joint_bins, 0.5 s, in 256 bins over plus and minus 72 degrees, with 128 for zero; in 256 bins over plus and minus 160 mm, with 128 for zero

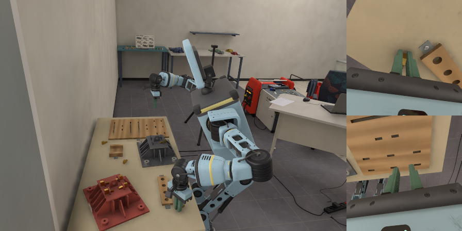R joints 122 69 -81 115 -82 101 32, 440 -352 1011, 1 1 -100, 26 -97 -1, 22. L joints 104 111 -94 129 83 -75 61, 264 508 862, 0 0 -100, 68 -73 0, 9. Torso joints 404. Base. Camera 320 1347 1677, -1 -92 -40, -100 -1 5

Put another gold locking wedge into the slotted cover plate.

128 128 128 128 128 128 128 51 134 126 137 133 134 116 122 0 128 128 128 128
